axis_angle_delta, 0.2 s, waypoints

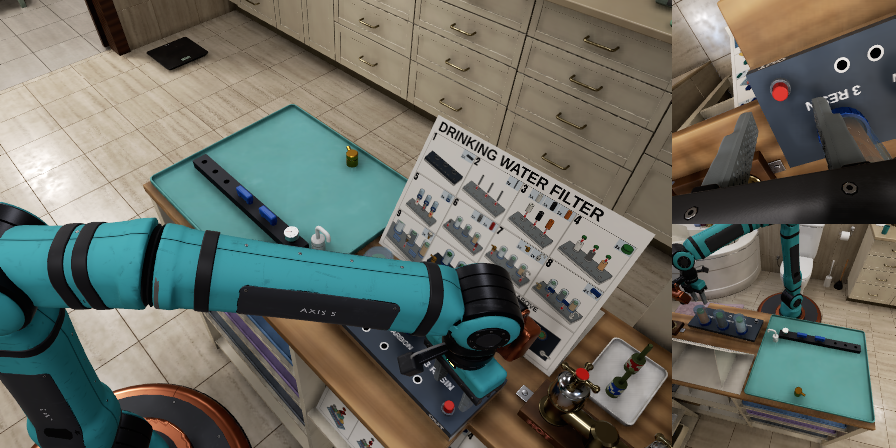R 406 -525 111, 0 0 -100, 43 90 0, 46. Camera 48 -571 844, 55 38 -74, 54 -84 -3

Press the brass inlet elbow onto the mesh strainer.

position: 2.0 2.0 6.9; rotation: 0.01 0.01 1.00 9.0
